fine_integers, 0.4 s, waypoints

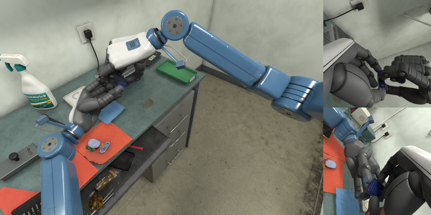R 820 -95 207, 41 17 -90, 22 94 28, 20, tips 24 36 155, 24 92 157, 9 62 105, -14 57 94, -30 55 84. L 808 -78 206, -22 -93 29, -96 26 11, 25, tips 19 -46 175, 31 -110 178, 6 -75 174, -18 -88 172, -39 -92 155. Camera 321 107 611, 54 -43 -72, -63 -78 0
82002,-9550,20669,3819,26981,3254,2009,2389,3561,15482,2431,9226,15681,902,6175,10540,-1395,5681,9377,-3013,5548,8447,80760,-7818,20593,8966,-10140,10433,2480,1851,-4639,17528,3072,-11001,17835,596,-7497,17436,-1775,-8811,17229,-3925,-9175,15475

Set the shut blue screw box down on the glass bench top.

82021,-9572,20630,3816,26983,3241,228,2476,4557,15306,2540,8524,15386,906,6168,9711,-1389,5728,8730,-2921,5657,7806,80783,-7770,20611,8970,-10135,10433,982,2436,-7326,16589,2922,-8628,17398,599,-7487,17438,-1777,-8803,17232,-3920,-9169,15477
